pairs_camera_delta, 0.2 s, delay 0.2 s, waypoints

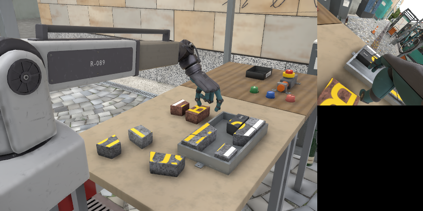R 193 -1 1078, 3 91 41, 79 23 -57, 62, tips 15 9 122, 24 86 123, 6 86 123, -8 31 76, -18 32 67. Base. Camera 533, -2 -91 -41

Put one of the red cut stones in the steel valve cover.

position x=-90 y=-44 z=+110 rotation rx=+0.0 ry=-0.9 rz=-0.1 thumb thumb_x=-1 thumb_y=+0 thumb_z=+0 index index_x=+0 index_y=-1 index_z=+0 middle middle_x=+0 middle_y=+0 middle_z=+0 ring ring_x=+0 ring_y=+0 ring_z=+1 little little_x=+0 little_y=+0 little_z=+3 | base forward=+0 left=+0 turn_left=+0.0
